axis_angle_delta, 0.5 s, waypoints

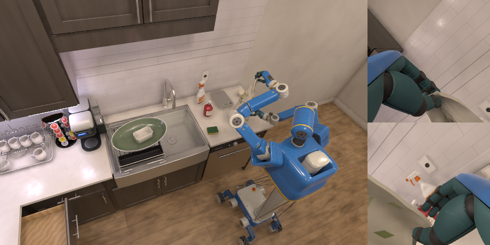R 518 32 1145, 23 97 -9, 97 -23 0, 30, tips 15 24 124, 21 69 125, 4 70 125. L 478 118 1560, 70 5 -71, -71 -6 -70, 0, tips 16 -38 124, 22 -53 126, 6 -52 126. Base. Camera -391 1103 2475, 57 -30 -77, -39 -92 7

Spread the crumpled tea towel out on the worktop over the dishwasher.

right position: 0.2 0.7 0.0; rotation: -0.47 0.02 -0.88 0.1; gripper: 3.0; thumb: 0.0 0.0 0.0; index: 0.0 0.0 0.0
left position: 0.0 0.0 0.0; rotation: 0.91 -0.42 0.04 0.1; thumb: 0.5 -3.8 -2.1; index: -0.4 2.8 -1.5; middle: -0.1 1.4 -0.8
base: 0.0 0.0 0.0
